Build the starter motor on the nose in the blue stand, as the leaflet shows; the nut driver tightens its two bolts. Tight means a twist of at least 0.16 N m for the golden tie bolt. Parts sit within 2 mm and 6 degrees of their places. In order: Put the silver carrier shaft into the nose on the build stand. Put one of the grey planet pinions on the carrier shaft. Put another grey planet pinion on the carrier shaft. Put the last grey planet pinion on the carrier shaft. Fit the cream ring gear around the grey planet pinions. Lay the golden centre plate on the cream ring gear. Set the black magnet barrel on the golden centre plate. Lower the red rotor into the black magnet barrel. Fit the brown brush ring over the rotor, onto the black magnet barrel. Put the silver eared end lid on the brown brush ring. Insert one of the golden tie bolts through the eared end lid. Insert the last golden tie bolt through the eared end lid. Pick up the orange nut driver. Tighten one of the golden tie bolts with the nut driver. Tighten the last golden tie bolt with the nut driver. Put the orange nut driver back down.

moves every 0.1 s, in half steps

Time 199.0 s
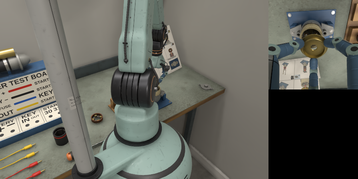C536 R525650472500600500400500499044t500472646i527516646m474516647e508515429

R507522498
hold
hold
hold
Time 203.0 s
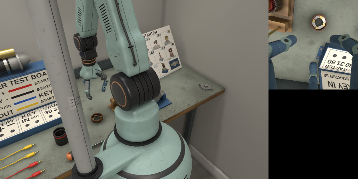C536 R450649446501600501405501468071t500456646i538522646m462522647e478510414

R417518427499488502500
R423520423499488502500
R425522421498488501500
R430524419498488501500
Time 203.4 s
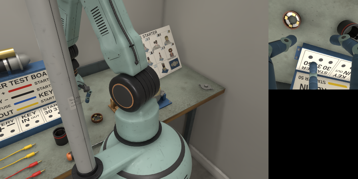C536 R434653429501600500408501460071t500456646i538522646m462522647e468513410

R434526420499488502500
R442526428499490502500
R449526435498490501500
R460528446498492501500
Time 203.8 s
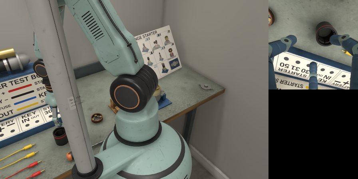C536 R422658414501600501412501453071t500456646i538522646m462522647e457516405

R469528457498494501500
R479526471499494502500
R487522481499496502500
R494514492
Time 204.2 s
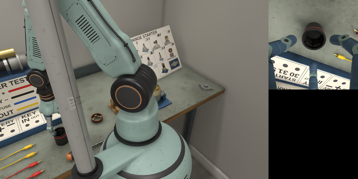C536 R418664408500600500413500450071t500456646i538522646m462522647e449520403

R499504498
hold
hold
R502514501
R502528499
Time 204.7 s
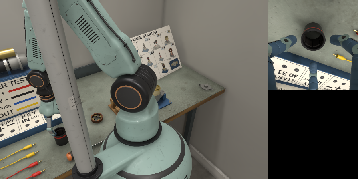C536 R418665408500600500413500450071t500456646i538522646m462522647e448521404

R502536499
R502538499
R502534499
R502528501
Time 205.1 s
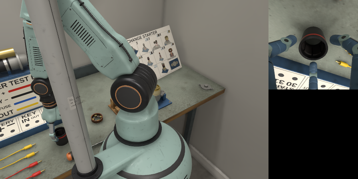C536 R419672408500600500413500450071t500456646i538522646m462522647e442527406

R502522501
R500516500
R500508500
hold
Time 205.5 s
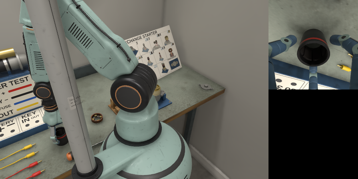C536 R419676408500600500413500450071t500456646i538522646m462522647e439530407

hold
hold
Rt500505500i496498500m504497500
hold
Ri496498500m504497500
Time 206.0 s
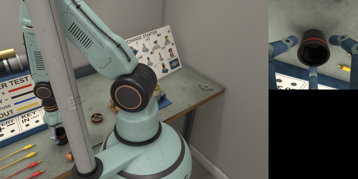C536 R419676408500600500413500450065t500460646i536521647m465520647e439530407

Rt500504500i496497500m505498500
Rt500504500i496497500m505498500
Rt500504500i496497500m505498500
Rt500504500i496498500m500500499
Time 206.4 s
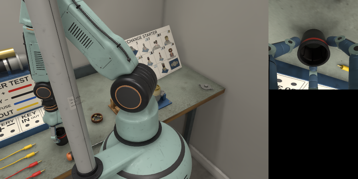C536 R419676408500600500413500450056t500465646i532518647m468518647e439529407

Rt500499500i499500500m501499500
Rt500506499i491496498m509495498
Rt500512496i484491494m518490494
Rt500517494i478487491m523487491
Rt500516495
R500492500i479488492
R499480502t500515495
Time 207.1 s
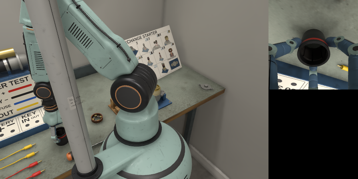C536 R419676408500600500413500450053t500466646i530517646m469517646e439529407

R501466511500502500500
R506456529500504500500
R509448548500506500500
R511448562500508500500
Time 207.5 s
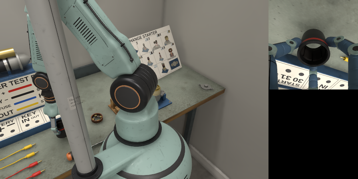C536 R420669412500600500412500452053t500466646i530517646m469517646e448523408

R513452569500510500500
R513456569501508498500
R512464564501506498500
R510470557502506501500
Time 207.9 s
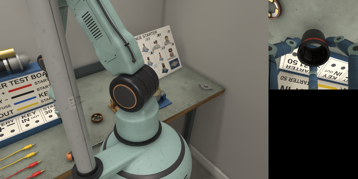C536 R423658428500600499409500458053t500466646i530517646m469517646e457518412

R509476548502506501500
R507480540
R505486526500504500500
hold
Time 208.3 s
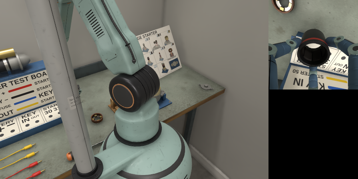C536 R424654437500600500408500461053t500466646i530517646m469517646e461517414

hold
hold
hold
hold
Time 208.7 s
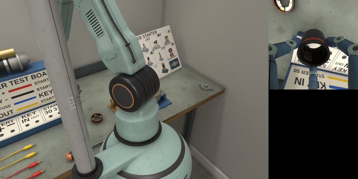C536 R424654437500600500408500461053t500466646i530517646m469517646e461517414

B496497500
Ri479490492 B490492500
B483487500
B476482500
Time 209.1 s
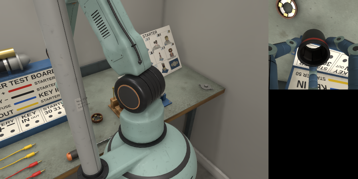C536 R430654435500600500408500461053t500466646i530517646m469517646e465517412

B470477500
B465473500
R502496501 B461470500
B458467500
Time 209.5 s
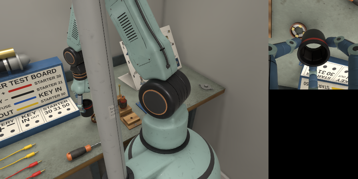C536 R449654429500600500408500461053t500466646i530517646m469517646e483517407

B455465500
B453464500
B453464500
B454465501
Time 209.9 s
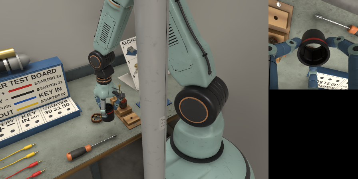C536 R474654421500600500408500461053t500466646i530517646m469517646e508517399

B456466501
B458468500
B462471500
B466474500
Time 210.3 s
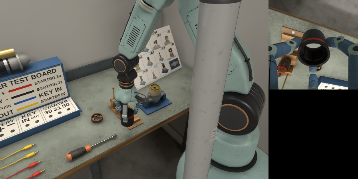C536 R495654414500600500408500461053t500466646i530517646m469517646e530517391

B472478500
B478483500
B485489500
B492494500
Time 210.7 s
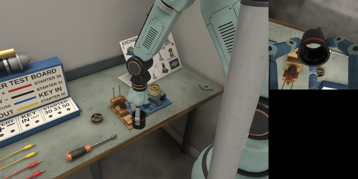C536 R506654411500600500408500461053t500466646i530517646m469517646e542517387

R496500501501500498500
R498500501
hold
hold
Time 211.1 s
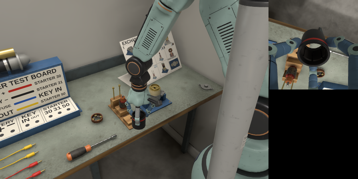C536 R505654411500600500408501461053t500466646i530517646m469517646e542517387

hold
R507490519500502500500
R513482539500506500500
R522476561500508500500i479489492m522489491
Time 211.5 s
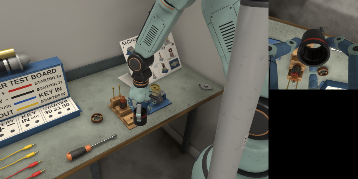C536 R507652416500600500407500464053t500466646i530517646m469517646e544517388

R527472577500510500500
R533468591500512500500
R534466596502514501500
R535466600502514501500
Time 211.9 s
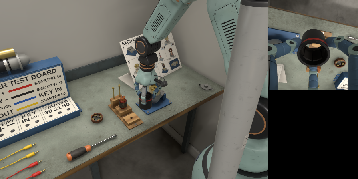C536 R514645436500600500404500473053t500466646i530517646m470518646e550516394

R536468603500514500500
R537472601501514498500
R535476598502514499500
R532482589502512501500
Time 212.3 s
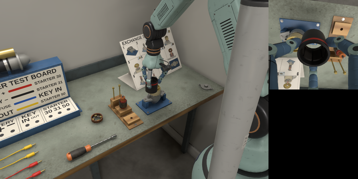C536 R522640458500600500401500483053t500466646i530517646m470518646e554519401

R529488578500510500500
R524498566501510498500
R518510551502508499500
R510518530502504501500
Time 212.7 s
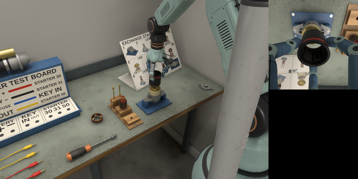C536 R526641471500600500401500489053t500466646i530517646m470518646e555524409

R505520512502502501500
R501514502
hold
hold
hold
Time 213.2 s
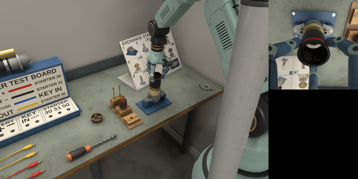C536 R527644472500600500401500490053t500466646i530517646m470518646e555526411

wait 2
R500500500
R501502498
R501504498
R500506500
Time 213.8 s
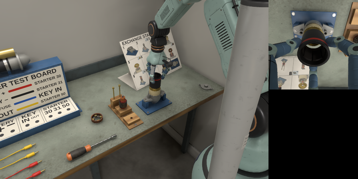C536 R527645472500600500401500490053t500466646i530517646m470518646e554526412

R500508500
R500508500
R500508500
R500508500
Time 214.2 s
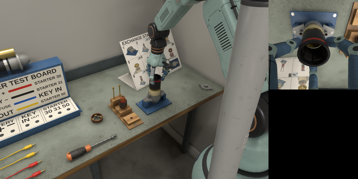C536 R527647472500600500401500490053t500466646i530517646m470518646e554527413

R500508500
R501506498
R502504499
hold
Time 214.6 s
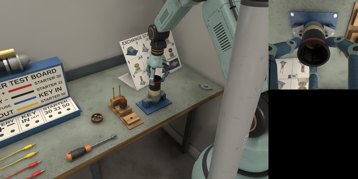C536 R527649472500600500401500489053t500467646i530517646m470518646e554528413

R500498500
hold
R500500500t500511497i484492495m517491495
Rt500504499i494497499m506497499
R500496500t500499500i501500500m499501500
R500492500t500497500i503502500m498501500
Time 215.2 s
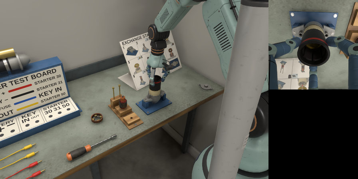C536 R527648472500600500401500490056t500465646i532518647m468519647e554528413

R500486500m498501500
R500478500
R500474500t500499500
R500470500498502499500t500499500
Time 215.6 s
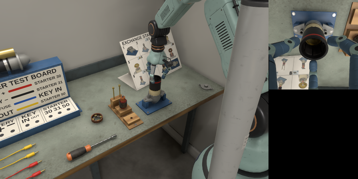C536 R527643471500600500401500490060t500463646i533519647m467519647e555526412

R496466499498506499500t500498500
R483466495500516500500
R467468486500528500500
R448478478500536500500
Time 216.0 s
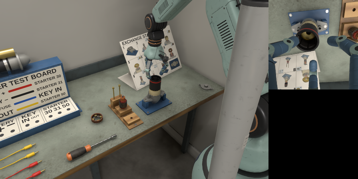C536 R522636469500600500400500505061t500461646i533519647m467519647e554523408

R432492476500540500500
R426502474500544500500
R429510473499544502500
R429514473499544502500
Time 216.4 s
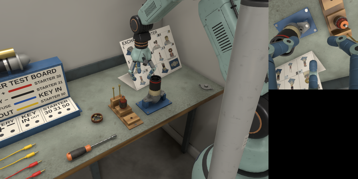C536 R506637464500600500407500537061t500461646i533519647m467519647e548525406

R431520473500544500500
R433526474500544500500
R437528475499542502500
R446530478499538502500
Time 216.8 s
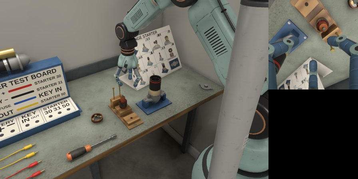C536 R492643458500600500424500565061t500461646i533519647m467519647e540529406

R457530483500532500500
R468530488500528500500
R476532491499524502500
R485526494499518502500
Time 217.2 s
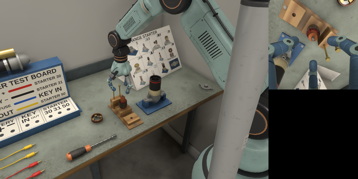C536 R485649455500600500438500579061t500461646i533519647m467519647e534534407

R495520496500512500500
R498512499502506501500
hold
hold
hold
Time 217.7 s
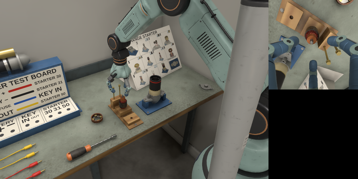C536 R485651455500600500442500581061t500461646i533519647m467519647e533535407

R502510499t500504501i496498500m505497500
R505522497
R507532498498500499500t500505500i496498500
R504534499t500504499i495497499m505497499
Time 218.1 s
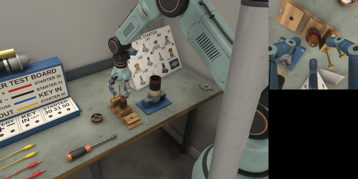C536 R486655455500600500441500581053t500465647i530518647m471517647e532537409

R502530501t500509498i489494497m511494497
R501526498t500501500i500499500m499500500
R500518500t500498501i503501501
R500514500t500496501
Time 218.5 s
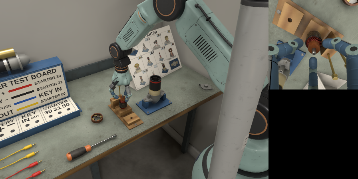C536 R486661454500600500441500581045t500469646i526515646m474515646e531540410

hold
Rm499501500
hold
hold
Rt500505500i496498500m504498500
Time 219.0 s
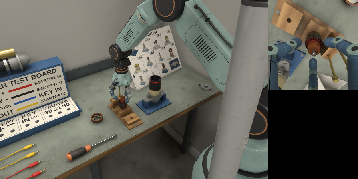C536 R486662454500600500441500581049t500467647i528516646m471516647e530541410

hold
Rt500505500i496498500m504498500
Rt500505500i496498500m504498500
Rt500505500i496498500m504498500
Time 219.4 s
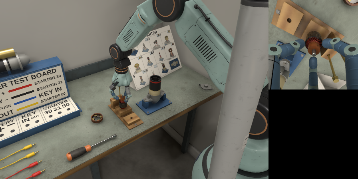C536 R486662454500600500441500581037t500474647i524513646m476514647e530541410

Rt500505500i496498500m504498500
Rt500505500i496498500m504498500
Rt500505500i496498500m504497500
Rt500505500i496498500m504497500
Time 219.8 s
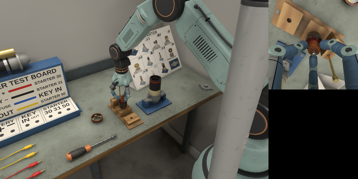C536 R486662454500600500441500581026t500481647i519511647m481511647e530541410

Rt500505500i496498500m504497500
Rt500505500i496498500m504498500
Rt500500499i500499500m505498500
Rt500504498i495497498m505498498
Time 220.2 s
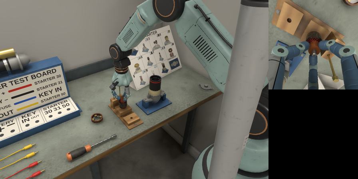C536 R486662454500600500441500581021t500483647i518510647m484509647e530541410

Rt500512494i485491492m514492492
Rt500517492i479488488m518489488
Rm517490489
R500492500
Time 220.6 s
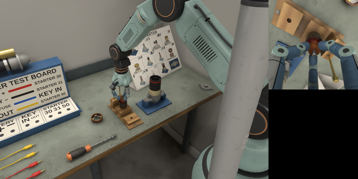C536 R486662454500600499441501581018t500485646i516510647m485508646e530541410

R500476500i481488489
R500454500t500516492i480488488m518490489
R500434500t500518491i477486486m521488487
R508416502t500520489i475485483m523487484
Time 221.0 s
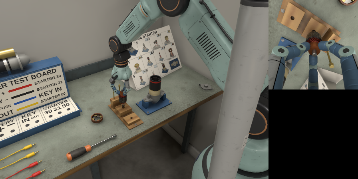C536 R486651455500600500441500581017t500485646i516510647m486508646e533536408

R521406508500502500500i474484482m524486484
R535408515500504500500
R550414521500504500500
R563422525500504500500
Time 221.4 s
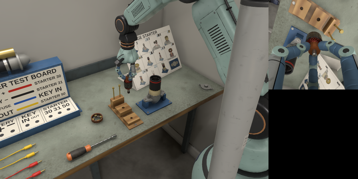C536 R495632458500600500443500582017t500485646i516510646m486508646e542526403

R571430527
R576438531500504500500
R581444535
R586454534501504498500
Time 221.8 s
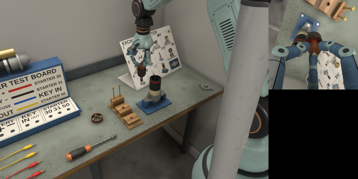C536 R512620465499600500445499584017t500485646i516510646m486508646e553519400

R588466534
R574488530501502498500
R554520522
R531542514500502500500
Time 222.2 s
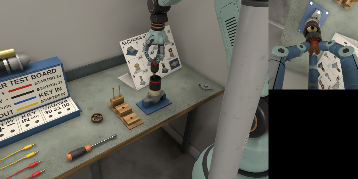C536 R526621471500600500447500585017t500485646i516510646m486508646e559518401

R513548506
R500542500
R499532498i475483482
R501520498
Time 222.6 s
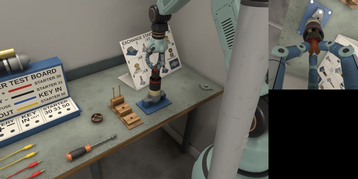C536 R527629471500600500447500585017t500485646i516510646m486508646e558520405

R500506500
hold
hold
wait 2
R501498498
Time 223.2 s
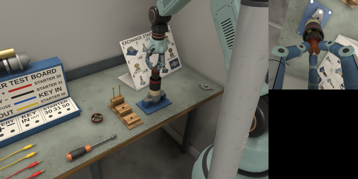C536 R527630471500600500447500585017t500485646i516510646m486508646e557521406

R502500499498500501500
R502502499
R502506501499500502500
R500508500
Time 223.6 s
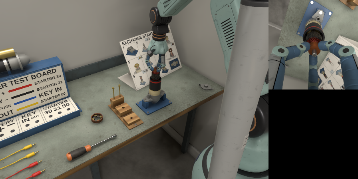C536 R527631471498600499447500585017t500485646i516510646m486508646e558521406

R501510498
R501510498
R502508501
R502508501
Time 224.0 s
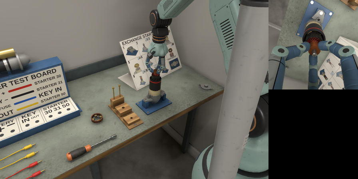C536 R527634471498600499447500585017t500485646i516510646m486508646e557522407

R500508500
R500508500
R500508500
R501508498
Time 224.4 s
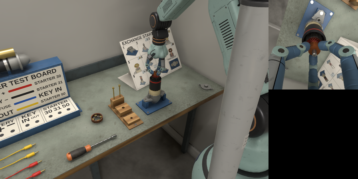C536 R527636471498600499447500585017t500485646i516510646m486508646e557523408

R501508498
R500510500t501520489i475482481
R500510500
R500508500
